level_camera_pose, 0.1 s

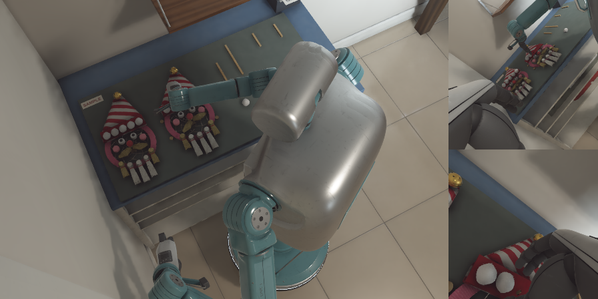R -213 1487 827, -1 100 0, -23 0 97, 42, tips 15 18 125, 24 75 126, 6 75 125. L -168 1272 214, 0 100 0, 29 0 -96, 96, tips 15 12 123, 21 -106 124, 4 -106 125. Base. Camera 1553, -2 92 39, 100 2 0
R447872457499600500477500597042t500500500i500500500m500500500 L458818303500600500529500404096t500500500i500500500m500500500 B500500500

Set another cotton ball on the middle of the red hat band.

R458869458500600499473501596042t500499500
